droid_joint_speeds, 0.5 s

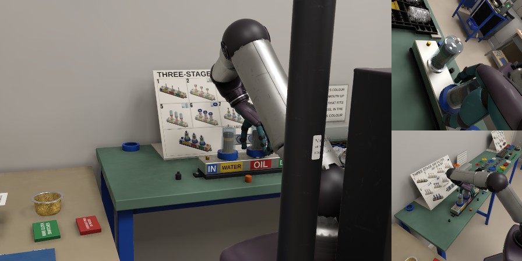R joints -9 42 -31 69 -8 97 129, 522 -153 71, 0 0 -100, -84 -54 0, 67, tips 15 5 124, 22 87 125, 4 87 125, -13 86 122, -27 88 110. Torso joints 584. Base. Camera -508 519 409, 88 -41 -23, -41 -91 2

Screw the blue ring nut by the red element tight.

[-0.04, -0.63, 0.23, 0.86, -0.71, -1.33, -1.17, 0.33, 0.000, 0.000, 0.000, -0.002, -0.002, 0.000, 0.000, 0.000, 0.000, 0.000, 0.000, 0.000, 0.000, 0.003, -0.001, 0.000, 0.000, 0.000, 0.000]
